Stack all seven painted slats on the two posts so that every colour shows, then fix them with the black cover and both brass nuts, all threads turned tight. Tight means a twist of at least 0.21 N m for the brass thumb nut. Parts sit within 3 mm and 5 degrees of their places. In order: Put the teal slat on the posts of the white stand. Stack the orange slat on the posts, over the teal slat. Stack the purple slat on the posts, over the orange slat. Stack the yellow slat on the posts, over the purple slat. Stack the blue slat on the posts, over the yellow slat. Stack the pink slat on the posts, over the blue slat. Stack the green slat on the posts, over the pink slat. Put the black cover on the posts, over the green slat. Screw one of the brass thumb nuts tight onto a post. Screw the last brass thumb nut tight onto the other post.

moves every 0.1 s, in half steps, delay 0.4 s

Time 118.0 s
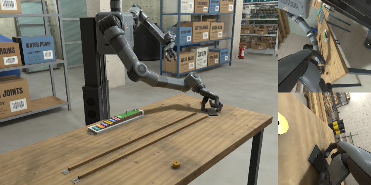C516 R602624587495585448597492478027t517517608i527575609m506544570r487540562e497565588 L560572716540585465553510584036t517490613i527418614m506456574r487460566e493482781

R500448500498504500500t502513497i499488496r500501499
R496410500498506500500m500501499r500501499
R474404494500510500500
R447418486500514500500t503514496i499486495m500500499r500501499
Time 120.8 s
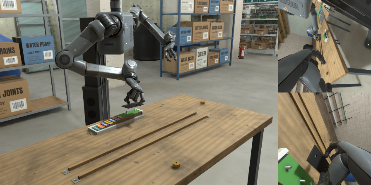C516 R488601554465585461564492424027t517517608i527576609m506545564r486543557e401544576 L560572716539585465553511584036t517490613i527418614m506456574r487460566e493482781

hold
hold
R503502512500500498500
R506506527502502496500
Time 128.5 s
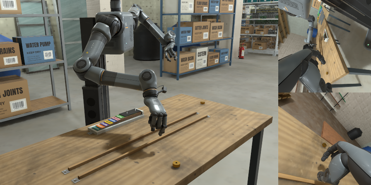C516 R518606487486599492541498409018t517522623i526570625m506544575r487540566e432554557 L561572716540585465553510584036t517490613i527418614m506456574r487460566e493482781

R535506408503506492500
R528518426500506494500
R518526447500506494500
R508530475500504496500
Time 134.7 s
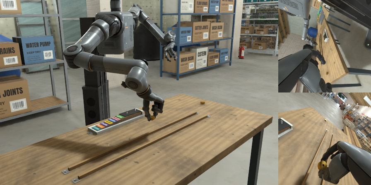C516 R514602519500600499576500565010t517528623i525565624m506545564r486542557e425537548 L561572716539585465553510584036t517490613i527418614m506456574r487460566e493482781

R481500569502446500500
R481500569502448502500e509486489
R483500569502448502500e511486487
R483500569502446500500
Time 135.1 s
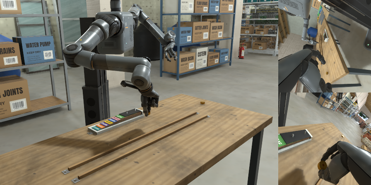C516 R510602535500600499543501590010t517528623i525565624m506545564r486542557e424535547 L561572716539585465553510584036t517490613i527418614m506456574r487460566e493482781

R481500569502446500500
R481498569500448500500
R483500569500448500500
R481502569502446500500
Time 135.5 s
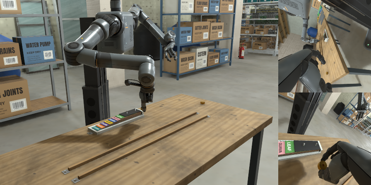C516 R506602550500600499503501600010t517528623i525565624m506545564r486542557e426533545 L561572716540585465553510584036t517490613i527418614m506456574r487460566e493482781

R483502561502452500500
R486502549500462502500
R491506535500470502500
R494512520502478500500
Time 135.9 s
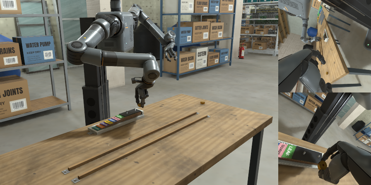C516 R501602565500600499463501593010t517528623i525565624m506545564r486542557e429532543 L561572716539585465553510584036t517490613i527418614m506456574r487460566e493482781

R497512508502488500500
hold
hold
R500500500500500500500
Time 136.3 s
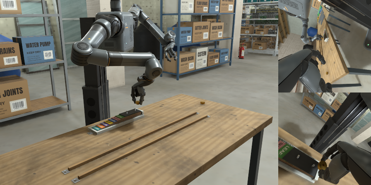C516 R498603577500600499436500577010t517528623i525565624m506545564r486542557e435533541 L561572716539585465553510584036t517490613i527418614m506456574r487460566e493482781

hold
R494500494
R485500485
R481502483
R485506485
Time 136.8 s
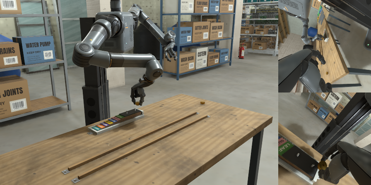C516 R498605578500600500432500573010t517528623i525565624m506545564r486542557e436534541 L561572716539585465553510584036t517490613i527418614m506456574r487460566e493482781

R491508491
R496506496
R500504500
hold
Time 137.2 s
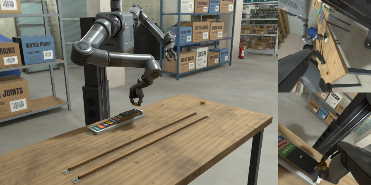C516 R496605575500600500432500573010t517528623i525565624m506545564r486542557e434532541 L561572716539585465553511584036t517490613i527418614m506456574r487460566e493482781

R500500500
hold
hold
R500502500
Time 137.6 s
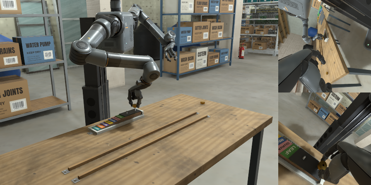C516 R494607574500600500432500573010t517528623i525565624m506545564r486542557e433532541 L561572716539585465553511584036t517490613i527418614m506456574r487460566e493482781

R500506500
R500508500
R500510500
R500510500
R500510500
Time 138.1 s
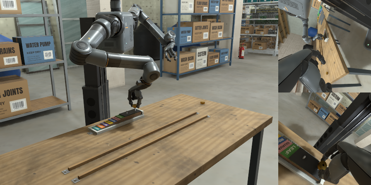C516 R495607574500600500432500573010t517528623i525565624m506545564r486542557e433532541 L561572716539585465553510584036t517490613i527418614m506456574r487460566e493482781

R500510500
R500512500
R498508498
R500498500
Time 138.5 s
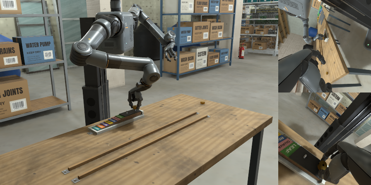C516 R495609574500600500432500573010t517528623i525565624m506545564r486542557e433533542 L561572716539585465553511584036t517490613i527418614m506456574r487460566e493482781

hold
hold
R498500498
hold
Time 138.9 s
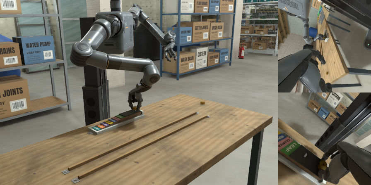C516 R495610574500600500432500573010t516529623i525565624m506545564r486542557e434534542 L560572716540585465553511584036t517490613i527418614m506456574r487460566e493482781

hold
R498500498t502509498i499492498
R497498492t501503500i500498500
R498496478t500499500i500501500
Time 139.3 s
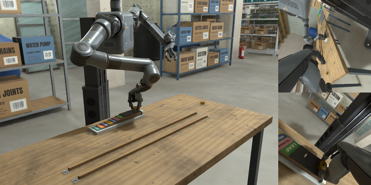C516 R495610574500600500432500573010t516528623i525565624m506545564r486542557e433534542 L561572716539585465553511584036t517490613i527418614m506456574r487460566e493482781

R502494468498500500500t501498500
R517496491t500497500i500500499
R531500518t500497500
R546500522
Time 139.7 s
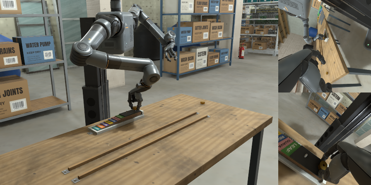C516 R494610573500600500432500573011t516529623i525567625m506545564r486542557e433533542 L561572716539585465553511584036t517490613i527418614m506456574r487460566e493482781

R549498516i499493499
R510500523i499487498
R462502531i499485498
R443502508i499491498
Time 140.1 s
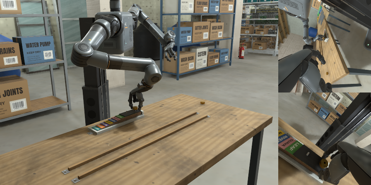C516 R497609573499600500431500573018t516526623i526576625m506545564r486542557e435534541 L560572716540585465553510584036t517490613i527418614m506456574r487460566e493482781

R449500482t500498500i500500501m500499505r500499504
R453498482i501504501m500499507r500499505
R459500491t504503500i500505501r500499505
R500500480t504508500
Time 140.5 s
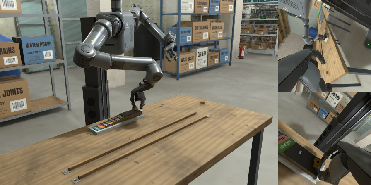C516 R496610578500600499431500573014t516525623i525565624m506545564r486542557e436535542 L561572716539585465553511584036t517490613i527418614m506456574r487460566e493482781

R544500469t503510499
R555500490t501505500m500500501r500499502
R547500518t500501500i500501500m500500502r500499503
R547500520t499498500m500500503
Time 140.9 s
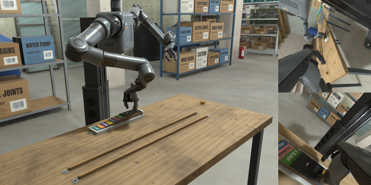C516 R488610573500600499432501573022t516518624i525568624m506544570r487541562e429528542 L561572716539585465553511584036t517490613i527418614m506456574r487460566e493482781

R545500513t499498500i499493499
R506500523i499488499
R460502531i499487499
R443502508
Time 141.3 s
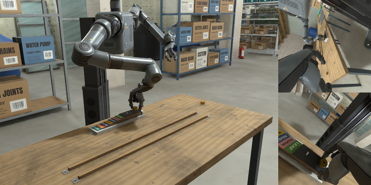C516 R498609573499600500431500573020t517525623i526578625m506544572r487540565e436533541 L560572716540585465553510584036t517490613i527418614m506456574r487460566e493482781

R451500480i500501500r500500501
R455498481m500500501e462470503
R459500491t503504500i500503500
R500500480
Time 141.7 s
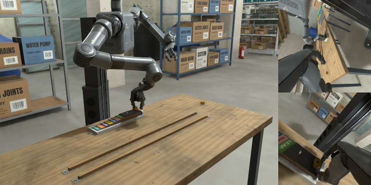C516 R496610578500600499431500573016t517523623i525567625m506544574r487540565e436535541 L561572716539585465553511584036t517490613i527418614m506456574r487460566e493482781

R544500469t502509499
R555500488
R547500518t500501500
R546500522t500499500
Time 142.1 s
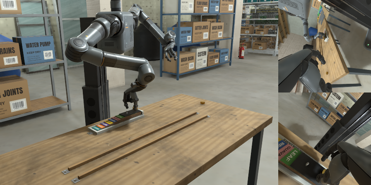C516 R488610573500600499432501573023t516518624i526569625m506544575r487540566e429528542 L561572716539585465553511584036t517490613i527418614m506456574r487460566e493482781

R545500513
R504500520i499489499
R458502529i499488499
R443502508t500499500
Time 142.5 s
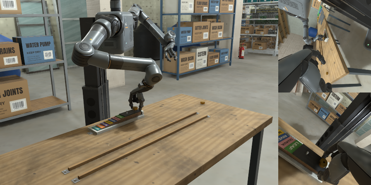C516 R498610573499600500431500573021t517524623i526578625m506544575r487540566e436533541 L560572716540585465553510584036t517490613i527418614m506456574r487460566e493482781

R451498482i500501500
R455498483
R459500489t502504500
R502500480t503508500
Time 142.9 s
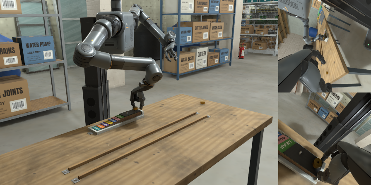C516 R496610578500600499432500573016t517523623i525568625m506544575r487540566e436535541 L561572716539585465553511584036t517490613i527418614m506456574r487460566e493482781

R544500469t502509499
R555500488t501504500
R545500517t499500500
R544500521i500499500
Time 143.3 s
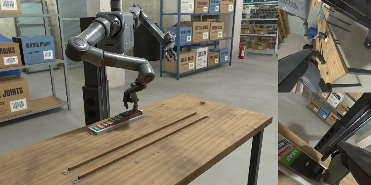C516 R488610573500600499432501573023t516518624i526570625m506544575r487540566e429528541 L561572716539585465553511584036t517490613i527418614m506456574r487460566e493482781

R545500511i499493499
R504502520t500499500i499489499
R458502531i499488499
R443500510
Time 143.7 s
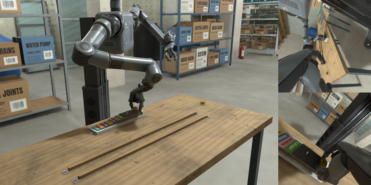C516 R498610573499600500431500573021t517524624i526578625m506544575r487540566e436533541 L560572716540585465553510584036t517490613i527418614m506456574r487460566e493482781

R451498480i500501500
R455500481
R459500489t503504500e466474503
R500500480t503508499
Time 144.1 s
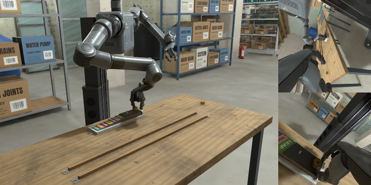C516 R496610578500600499431500573017t517523623i525568625m506544575r487540566e437534541 L561572716539585465553511584036t517490613i527418614m506456574r487460566e493482781

R544500469t502509499
R555500488
R545500517t499500500
R546500522
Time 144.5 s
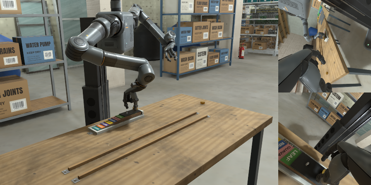C516 R488610573500600499432501573023t517518624i526570625m506544575r487540566e429527541 L561572716539585465553511584036t517490613i527418614m506456574r487460566e493482781

R545500511
R504502520i499489499
R458502529i499488498
R443500510i499493499
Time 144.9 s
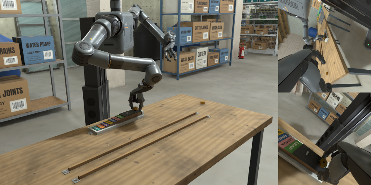C516 R498610573499600500431500573020t517524623i526577626m506544575r487540566e436533541 L560572716540585465553510584036t517490613i527418614m506456574r487460566e493482781

R451498480i500501500
R455500483
R459502491t503504500
R500500480t504508500
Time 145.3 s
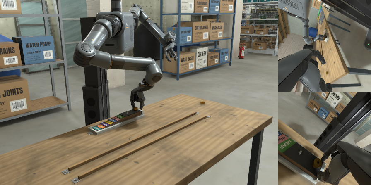C516 R496610578500600499431500573017t517523623i525568624m506544575r487540566e437534541 L561572716539585465553511584036t517490613i527418614m506456574r487460566e493482781

R544498469t503510499
R555500488t501505499
R547502516t499500500
R547500520i500499500
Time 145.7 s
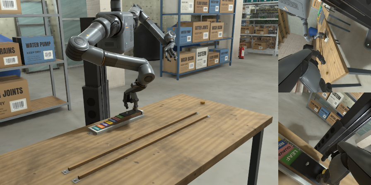C516 R488610573500600499432501573023t516517624i526570625m506544575r487540566e429527541 L561572716539585465553511584036t517490613i527418614m506456574r487460566e493482781

R545500511i499493500
R504502520t500499500i499488499
R458502531i499487499
R443500510
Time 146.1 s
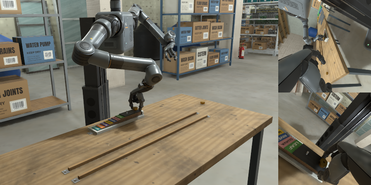C516 R498610573499600500431499573020t517524623i526578625m506544575r487540566e436532540 L560572716540585465553510584036t517490613i527418614m506456574r487460566e493482781

R451498480i500501500
R455500481e466470501
R457500491i500503500e465476505
R487500487t503508500e488490501
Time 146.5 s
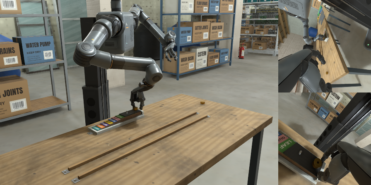C516 R496610578500600499431500573016t517523623i525567625m506544575r487540566e437534541 L561572716539585465553511584036t517490613i527418614m506456574r487460566e493482781

R522500480t502509499i500501500
R537500495
R535500515t500501500
R521500516t499498500
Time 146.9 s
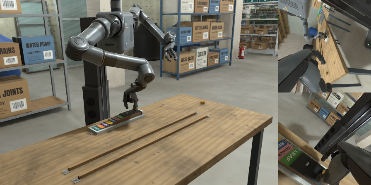C516 R488610574500600499432501573023t516517624i526569625m506544575r487540566e429527541 L561572716539585465553511584036t517490613i527418614m506456574r487460566e493482781

hold
R498500502
hold
R500500496
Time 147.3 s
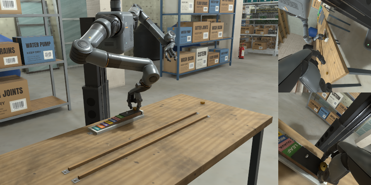C516 R495610574500600499432500573017t518524623i526570625m506544575r487540566e434531540 L561572716539585465553510584036t517490613i527418614m506456574r487460566e493482781

R500500480
R500500470
R513500491
R529500518
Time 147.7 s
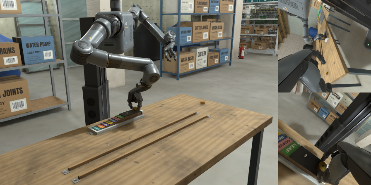C516 R495610574500600499432500573018t517522623i526570625m506544575r487540566e434531541 L560572716540585465553510584036t517490613i527418614m506456574r487460566e493482781

R544500521i500498500
R547500514i499494499
R506500521i499489499
R458502529500500498500i499488498
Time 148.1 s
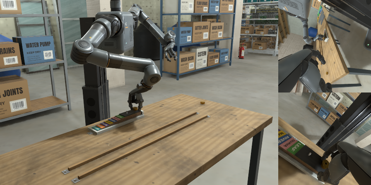C516 R496610571499600500431500573020t517522623i526574625m506544575r487540566e435531540 L560572716540585465553510584036t517490613i527418614m506456574r487460566e493482781

R443500510
R453498482i500501500
R455500483
R461500491t503504500i500503501
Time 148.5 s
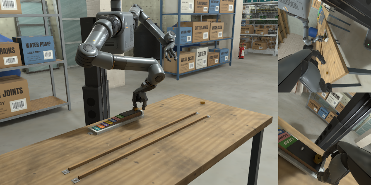C516 R499610577500600499432500573019t517522623i526570625m506544575r487540566e439535541 L561572717539585465553511584036t517490613i527418614m506456574r487460566e493482781

R502500480t503509500
R545500467t502510499
R555500488
R545500517t500501500
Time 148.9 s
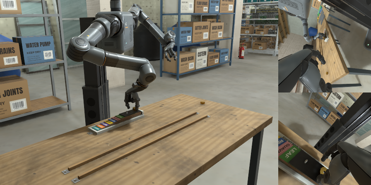C516 R489610574501600499431501573025t515515624i526569625m506544575r487540566e431528540 L561572716539585465553510584036t517490613i527418614m506456574r487460566e493482781

R544500521t499498501
R545500513t499498500i499493499
R506500521i499489499
R458502529i499488498
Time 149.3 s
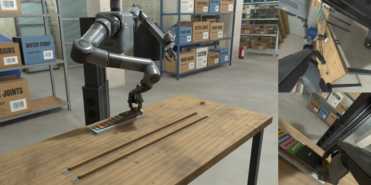C516 R496610571500600500431500573018t518525623i526574626m506544575r487540566e435530540 L560572716540585465553510584036t517490613i527418614m506456574r487460566e493482781

R443502508i499495499
R451500482i500501500
R455498483
R459500489t503504500
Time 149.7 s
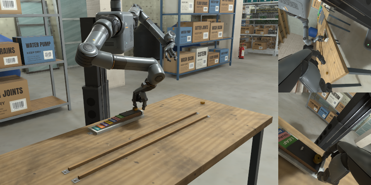C516 R500610577500600500431500573018t517523623i526570625m506544575r487540566e439535540 L561572716539585465553511584036t517490613i527418614m506456574r487460566e493482781

R500500478t505509500i500501500
R542500469t504511500
R553500490t501504500
R545500517t499500500
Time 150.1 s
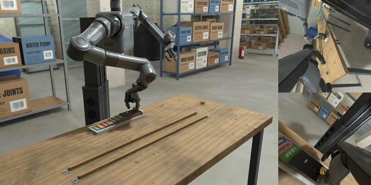C516 R490610574501600499431501573026t513514624i526569625m506544575r487540566e432527540 L561572716539585465553511584036t517490613i527418614m506456574r487460566e493482781

R547500520i500499500
R547498514
R506500523t500499500i499489499
R462502531i499486499
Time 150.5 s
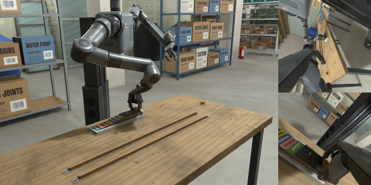C516 R496610571500600500431500573018t518524624i526573625m506544575r487540566e435529540 L560572716540585465553510584036t517490613i527418614m506456574r487460566e493482781

R445502510
R451498480i500500499e462470501
R453498480i500503500
R457500489
